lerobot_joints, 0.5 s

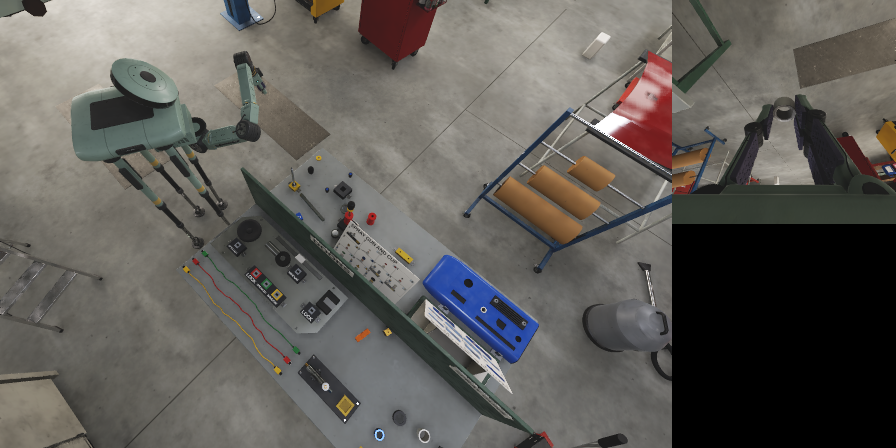R joints 38 116 -59 106 -70 98 -112, 642 188 271, 29 14 -95, -19 98 9, 27. Torso joints 594. Base. Camera 517 -1258 1581, 17 35 -92, 94 -33 5
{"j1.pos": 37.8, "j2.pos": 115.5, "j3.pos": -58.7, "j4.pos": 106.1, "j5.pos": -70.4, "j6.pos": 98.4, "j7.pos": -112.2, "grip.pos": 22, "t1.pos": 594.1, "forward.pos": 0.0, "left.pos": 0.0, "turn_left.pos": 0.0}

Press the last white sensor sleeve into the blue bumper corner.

{"j1.pos": 37.8, "j2.pos": 115.6, "j3.pos": -58.6, "j4.pos": 106.1, "j5.pos": -70.4, "j6.pos": 98.4, "j7.pos": -112.2, "grip.pos": 14, "t1.pos": 594.2, "forward.pos": 138.1, "left.pos": 74.5, "turn_left.pos": -1.4}
